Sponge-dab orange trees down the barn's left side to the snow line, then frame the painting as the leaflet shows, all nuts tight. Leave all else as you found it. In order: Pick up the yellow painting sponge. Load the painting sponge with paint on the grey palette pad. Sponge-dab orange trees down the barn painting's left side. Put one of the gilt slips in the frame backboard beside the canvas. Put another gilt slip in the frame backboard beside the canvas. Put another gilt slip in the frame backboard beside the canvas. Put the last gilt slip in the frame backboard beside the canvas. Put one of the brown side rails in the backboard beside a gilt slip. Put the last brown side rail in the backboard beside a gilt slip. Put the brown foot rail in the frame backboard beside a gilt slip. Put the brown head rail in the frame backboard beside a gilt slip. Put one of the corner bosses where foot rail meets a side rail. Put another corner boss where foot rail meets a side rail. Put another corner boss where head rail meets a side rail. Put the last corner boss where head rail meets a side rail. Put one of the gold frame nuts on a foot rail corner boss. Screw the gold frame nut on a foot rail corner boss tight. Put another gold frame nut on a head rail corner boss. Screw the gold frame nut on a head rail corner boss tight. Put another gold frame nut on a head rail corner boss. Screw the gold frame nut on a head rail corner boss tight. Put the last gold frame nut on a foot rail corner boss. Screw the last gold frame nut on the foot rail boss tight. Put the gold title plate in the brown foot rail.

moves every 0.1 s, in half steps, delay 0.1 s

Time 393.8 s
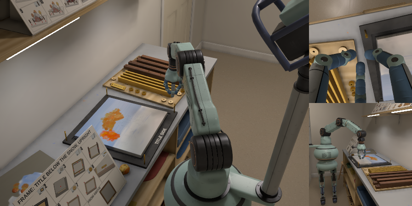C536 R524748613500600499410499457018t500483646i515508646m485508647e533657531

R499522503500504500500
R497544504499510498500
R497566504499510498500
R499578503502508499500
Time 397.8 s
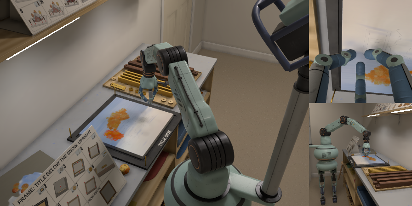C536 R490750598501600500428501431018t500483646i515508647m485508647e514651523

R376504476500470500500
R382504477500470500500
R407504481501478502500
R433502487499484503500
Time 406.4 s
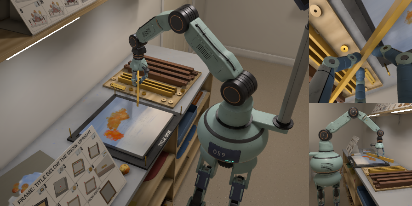C536 R478745633500600500400500502029t500493645i526515646m473515646e530633585

R468500406500556500500
R468500406500554500500
R468500406498556501500
R468500406498556501500
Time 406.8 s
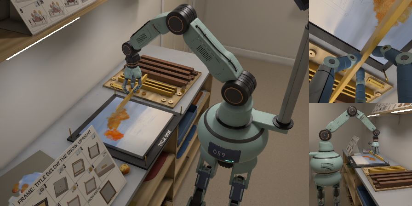C536 R471746612501600501410500543029t500493645i526515646m473515646e526629573

R469502407497556499500
R471502406497556499500
R469500407500554500500
R468500406500554500500
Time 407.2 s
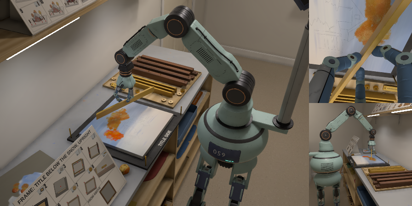C536 R464746592501600500436500577029t500493645i526515646m473515646e523628562

R468500406498556501500
R468500406498556501500
R469500407498556501500
R470502405498556501500
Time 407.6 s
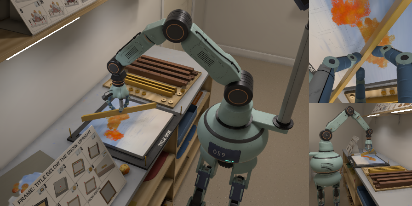C536 R457746571501600500473500596029t500493645i526515646m473515646e521628552

R470502405500556500500
R469500407500556500500
R470500409498556501500
R471502411498554501500
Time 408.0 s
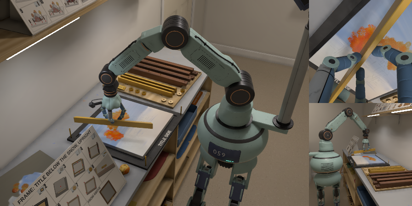C536 R451746550501600501516499599029t500493645i526515646m473515646e518630541

R476500428500542500500
R483500448500530500500
R491500471498518501500
hold
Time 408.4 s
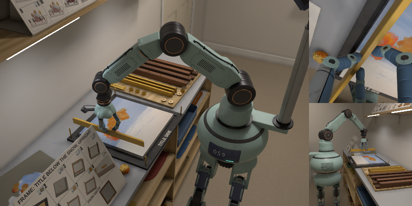C536 R446747536501600501544499590029t500493645i526515646m473515646e516633534

hold
hold
R499522498494498501500
R498546496490498503500
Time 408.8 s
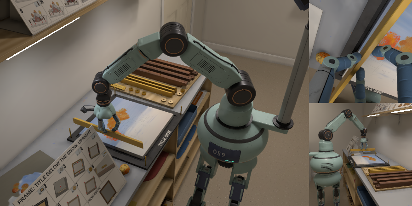C536 R446747535500600499545501589029t500493645i526515646m473515646e516633533

R498564496490498503500
R499570498492498502500
R500558500495500503500
R500538500
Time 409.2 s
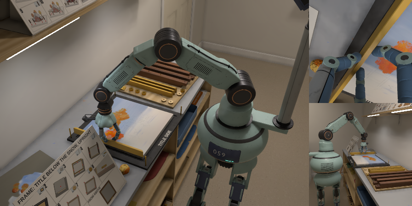C536 R446761534499600493544507590029t500493645i526515646m473515646e511639535

R500526500
R500518500
R500510500
hold
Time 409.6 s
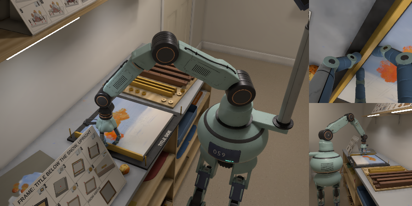C536 R446767534498600492544508590029t500493645i526515646m473515646e509643535

R500500500
hold
hold
R500500500
hold
R500502500
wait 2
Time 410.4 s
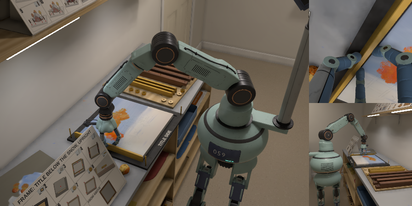C536 R446767534498600492544508590029t500493645i526515646m473515646e509644535

R500496500504500498500
R499494498507500496500
R499496498512500493500
R499500498518500490500
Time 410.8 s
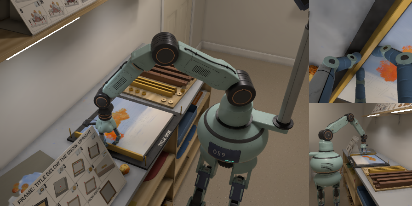C536 R446766534500600496544504590029t500493645i526515646m473515646e509644534

R500500500516500491500
R501502502511500494500
R501504502
R503504501
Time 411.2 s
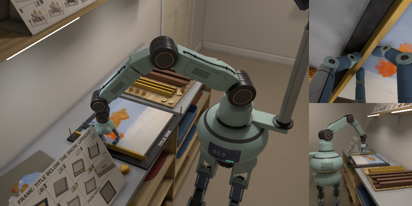C536 R446767535505600506544492590029t500493645i526515646m473515646e507647531

R500504500
hold
R501502497498500501500
R504502498
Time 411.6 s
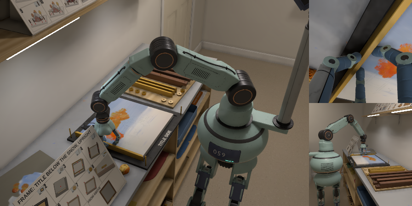C536 R446767535505600506544493590029t500493645i526515646m473515646e507647531

R500502500496500502500
R494500501495500503500
R498500501
R502500499496500502500
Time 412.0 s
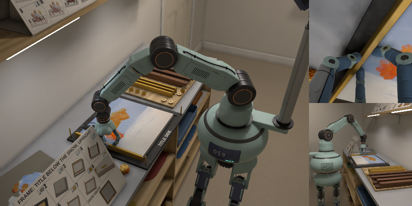C536 R446768534504600503544496590029t500493645i526515646m473515646e507646532

R500500500
R499502503
R499502503498500501500
R499500503
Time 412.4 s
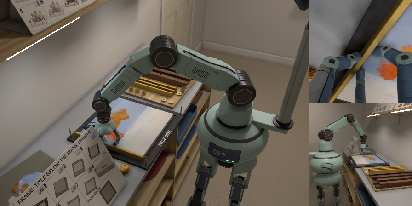C536 R446768535503600502544497590029t500493645i526515646m474515646e507646532

R501500502t500504499i503502502m497503502
Rt500506497i505503502m496504502
Rt500508497i506503503m495504503
Rt500508496i506501502
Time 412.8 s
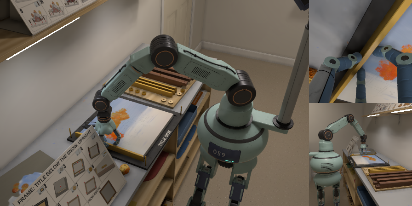C536 R446768535502600501544498590032t500495645i527518647m471518647e508646532

Rt500494501i511505501m492505501
Rt500492499i512504500m489506500
Rt500492499i511503499m491504499
Rt500488501i509503498m493503497
